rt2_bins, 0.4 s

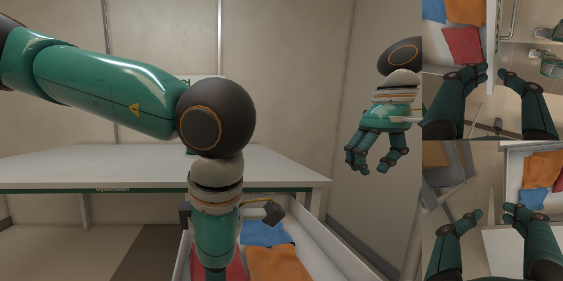R 520 -387 908, 10 0 -99, 1 100 0, 35, tips 0 -27 146, 12 25 147, -12 25 147. L 375 -6 791, 21 -1 -98, -98 0 -21, 16, tips 0 17 146, 12 -16 147, -12 -16 147. Base. Head 0 9. Camera 195 0 1021, 99 0 -15, 0 -100 0

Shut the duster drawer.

0 128 128 128 128 128 128 184 128 128 128 128 128 128 128 128 128 110 127 101 128 93 128 222 128 128 128 128 128 128 128 128 128 128 128 128 128 128
